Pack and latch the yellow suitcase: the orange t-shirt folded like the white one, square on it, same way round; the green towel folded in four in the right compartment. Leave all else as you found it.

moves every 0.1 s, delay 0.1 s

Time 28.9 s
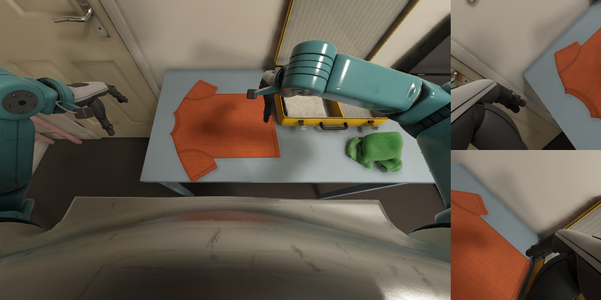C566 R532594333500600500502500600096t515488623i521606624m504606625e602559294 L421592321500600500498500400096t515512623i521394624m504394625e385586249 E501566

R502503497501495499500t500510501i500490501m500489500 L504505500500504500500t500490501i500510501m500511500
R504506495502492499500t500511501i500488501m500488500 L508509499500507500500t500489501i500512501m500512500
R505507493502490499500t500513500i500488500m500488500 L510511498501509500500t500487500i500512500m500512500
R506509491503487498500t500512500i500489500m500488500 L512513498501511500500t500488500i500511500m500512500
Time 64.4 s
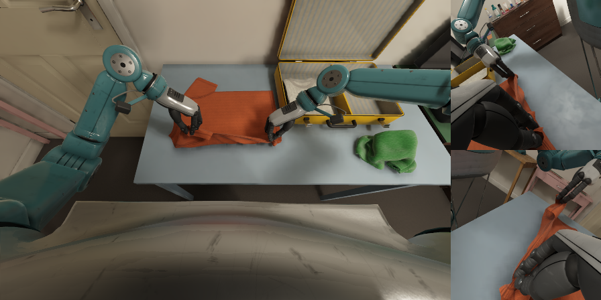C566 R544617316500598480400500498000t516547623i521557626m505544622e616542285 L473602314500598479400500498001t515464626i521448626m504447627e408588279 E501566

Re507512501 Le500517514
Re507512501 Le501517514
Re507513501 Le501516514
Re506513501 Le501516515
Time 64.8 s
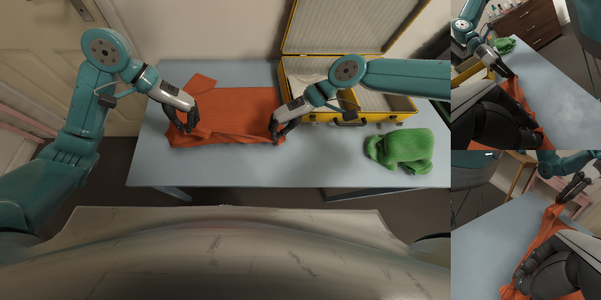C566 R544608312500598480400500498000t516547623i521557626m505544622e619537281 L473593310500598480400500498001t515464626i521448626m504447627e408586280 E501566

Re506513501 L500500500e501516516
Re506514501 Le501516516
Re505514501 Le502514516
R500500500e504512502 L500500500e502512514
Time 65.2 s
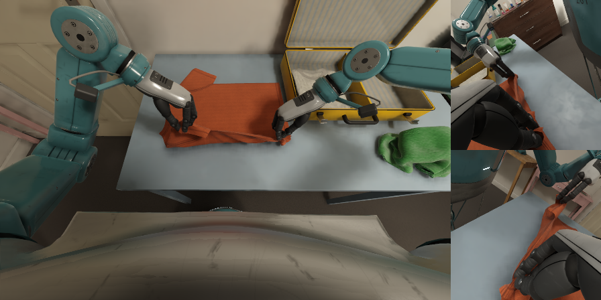C566 R544599307500598480400500498000t516547623i521557626m505544622e621534277 L473584305500598480400500498001t515464626i521448626m504447627e409583282 E501566

Re503510502 Le501510511
R500501500499500500500e502508501 L500501500e501508509
Re501506501 Le501506507
hold
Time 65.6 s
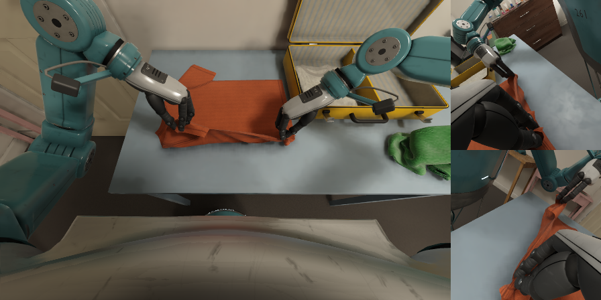C566 R544593304500598479400500498000t516547623i521557626m505544622e623532275 L473578303500598479400500498001t515464626i521448626m504447627e409581284 E501566

hold
R500501500
hold
hold
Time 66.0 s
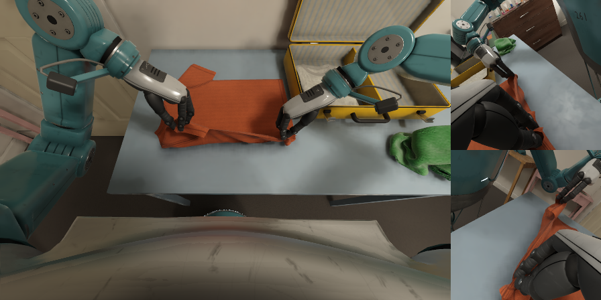C566 R544592304500598479400500498000t516547623i521557626m505544622e623532275 L473577302500598479400500498001t515464626i521448626m504447627e410581285 E501566

hold
R500501501499500500500 L500502503498500500500
R500501503498500500500 L500503507496500500500e495497503
R500501505496500500500 L500505511494500499500e492492504
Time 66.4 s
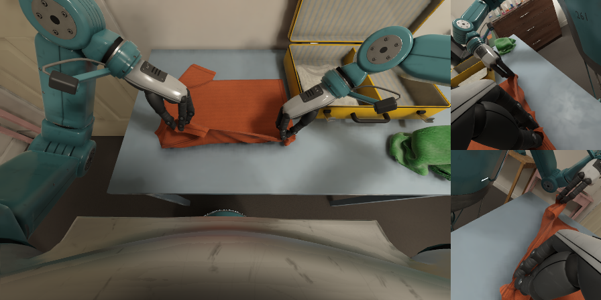C566 R544593304500598478400500498000t516547623i521557626m505544622e623532275 L473578303500597478400500498001t515464626i521448626m504447627e410581285 E501566

R500501507495500499500 L499506514492500499500e491490505
R500502508493500499500 L499508518490500500500e494488506
R500503509492500500500 L499510520489500500500e497488507
R500504510492500500500 L499511521488500499500t500487496i500508497e498488508
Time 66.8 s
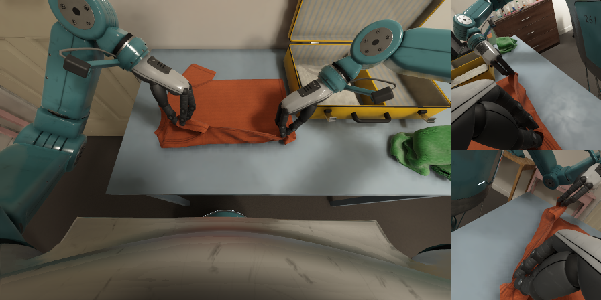C566 R544593307501595470400500498000t516547623i521557626m505544622e620533278 L473580309500594465400500498001t516464626i521448626m504447627e407577287 E501566

R500504509492500500500 L498512520488500499500t500486496i499509497e500489509
R499503509493500499500 L499513520488499500500t500485496i499510497m501507497e503489510
R500503508493500499500 L500513520489499500500t500484495e506488510
R500504508493500500500 L499513520489500500500t501483494i499510496e509488511
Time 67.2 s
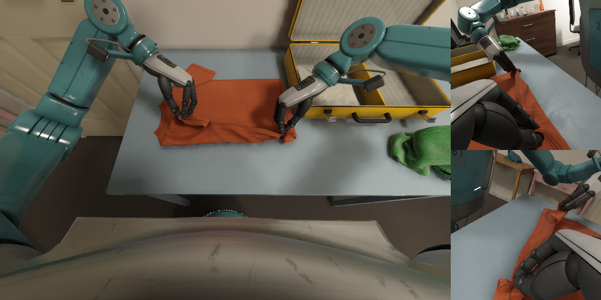C566 R544593310501592460400500498000t516547623i521557626m505544622e616534283 L473584316501586449400500498001t516464626i521449626m504447627e407572291 E501566

R500505508493500500500 L499515520489500499500t501482494i499510496m500508496e514492512
R499505509493500500500 L499516520488500499500
R499505508494500500500 L499516519488500500500
R500504507495500500500 L500515516490500500500e521492513
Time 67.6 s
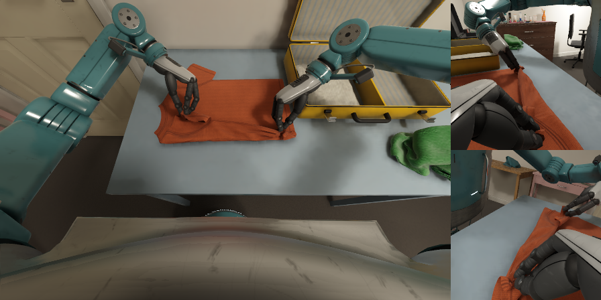C566 R544595313501587450400500498000t516547623i521557626m505544622e612537287 L472590324502576435400501498001t516465626i522450625m503447627e413568296 E501566

R500504506495500499500 L500514514492500500500e518489512
R500503505496500499500 L499510511494500500500
R500503503497500500500 L499507508495500501500
L500504504
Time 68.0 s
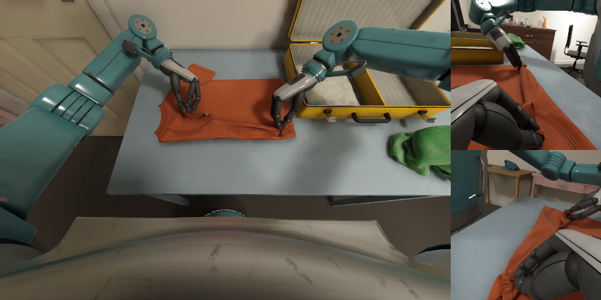C566 R544597315501583445400500498000t515547623i521557626m505544622e608539290 L472595329502568427400500498001t516465626i522450625m503447627e421565300 E501566

Lt500484496i498507498m501506497
Lt500487496i499505498
R500500501
hold
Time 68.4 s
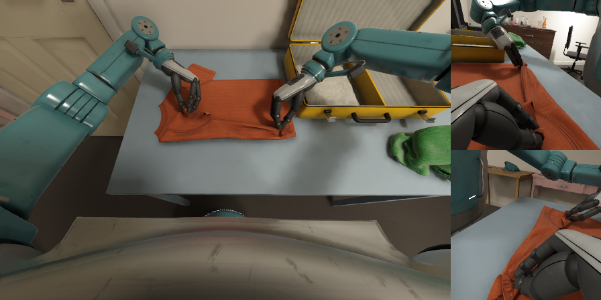C566 R544597315501583444400500498000t515547623i521557626m505544622e607539291 L472595330501567426400500498001t516464626i522448626m504447627e424564301 E501566

R500500500
hold
Lm500505498
Rt500499500i500494498m500507503 Lt499494498i499501499m500500498
R500500501t500488501i500503499m499515503 L500500501t499504499i499490501m500490499
R500500502t500481502i500510499m500520504 Lt499511499i499484501m501490498
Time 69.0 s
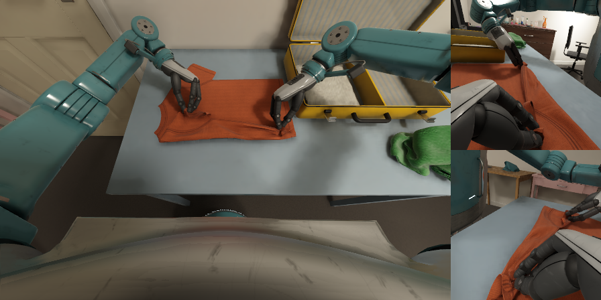C566 R544597316501583444400500498000t516546622i522557626m505545622e607539291 L472595330501567426400500498002t516464626i522447626m503445627e424564301 E501566

Rt499480502i499510499m500516502 L500500501t499513499i499483500m501487499
R500500501m500511500 L500500501i500490499
R500500501t500496500i500503500 L500500502t500504500i500496499
hold
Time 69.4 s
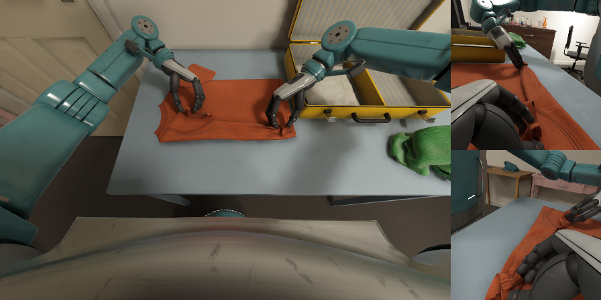C566 R544597316501583444400500498025t515526624i521567625m504565625e607539291 L472595330501567426400500498029t515476624i521431626m504432625e424564302 E501566

R500500501 L500500501
R500500501 L500500501
R500500502
L500500501
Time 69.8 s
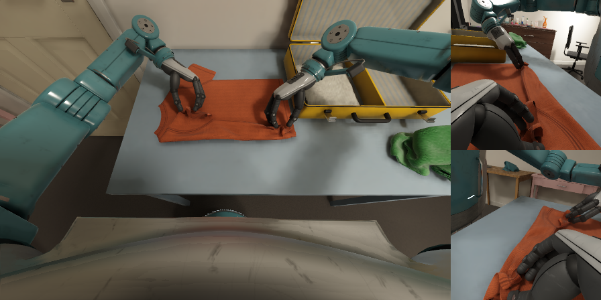C566 R544597317501583444400500498026t515526624i521568625m504568625e607539291 L472595331501567426400500498031t515476625i521430626m504431625e425563302 E501566

L500500501
L500500501
hold
hold
R499498503502500500500 L500498504502500500500
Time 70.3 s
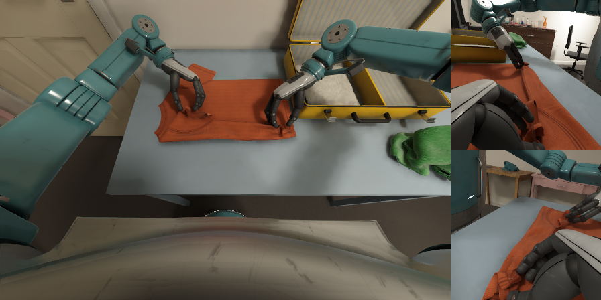C566 R544597317501583444400500498026t515526624i521568625m504568625e606539292 L472595331501567426400500498031t515476625i521430626m504431625e425563302 E501566

R498494506504500500500 L500495509504500500500
R498490510506500500500 L500491514506500500500
R498487515507500500500 L500489518507500500500
R497487516508500500500 L499489519508498501500
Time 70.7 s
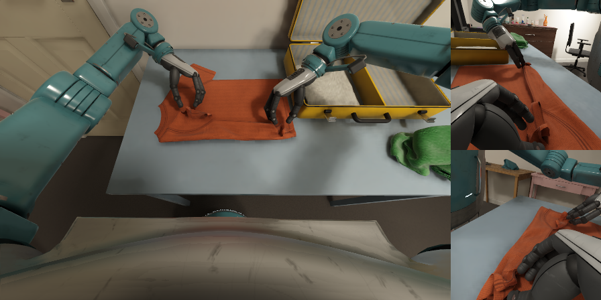C566 R543595319501586448400500498026t515526624i521568625m504568625e606538292 L472594335501570429400500498031t515476625i521430626m504431625e427560304 E501566

R497489515508500500500 L499489516509496502500
R498491513509500500500 L499490513511494504500
R498492513509500501500e500491500 L500490512511494504500
R499492513509500501500 L499491512511494504500
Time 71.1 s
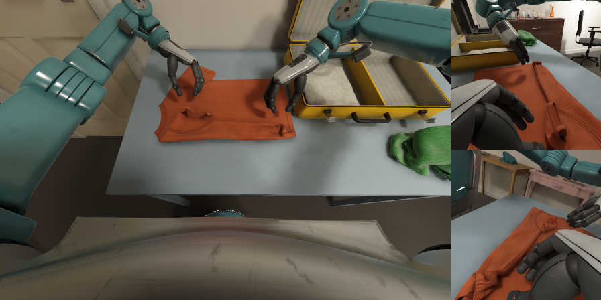C566 R542590326501591459400500498026t515526624i521568625m504568625e605535292 L472589342502579439400497493031t515476625i521430626m504431625e427555305 E501566

R498492514509500500500 L500491512511493504500
R498491515509500500500 L499491512511493504500
R498491516509500500500 L500490513510494504500
R498492516508500500500 L500491512510494504500
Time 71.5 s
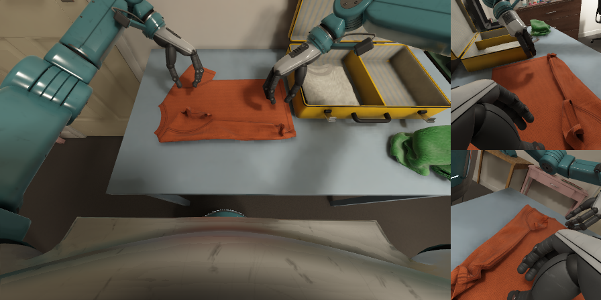C566 R542587332501596471400500498026t515526624i521568625m504568625e605532293 L472586347502588453402493483031t515476625i521430626m504431625e421554304 E501566

R499493514507500500500 L500492511509495503500
R498494511506500501500 L499493508506496502500
R499496508504500500500 L500495506504497502500
R500499504502500500500 L500498503
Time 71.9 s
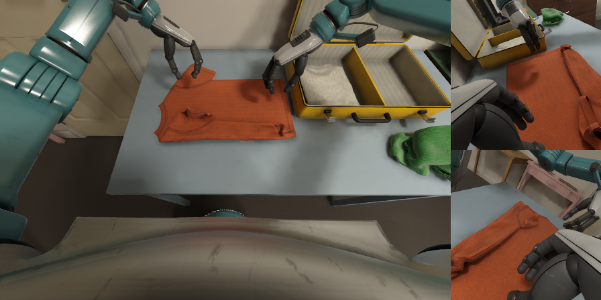C566 R541584339500598481400500498026t515526624i521568625m504568625e604531293 L472583352501593464404492475031t515476625i521430626m504431625e419552304 E501566

L500500501501500500500
R500500500 L500500500
hold
hold
